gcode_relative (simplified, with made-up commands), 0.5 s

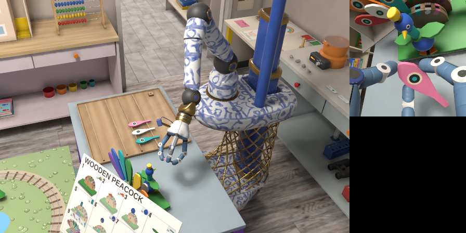R 480 392 137, 55 52 -66, -28 -62 -73, 34, tips 0 -24 146, 24 12 146, -21 13 146. Base. Camera 835 1339 1140, -29 -73 -62, -94 35 2

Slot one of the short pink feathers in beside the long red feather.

G91 G1 X31.3 Y127.0 Z3.0 A-11.0 B-31.1 C0.3 S19.5
M100 (index) -0.5 1.6 -0.1
M100 (middle) 0.9 -1.0 0.1
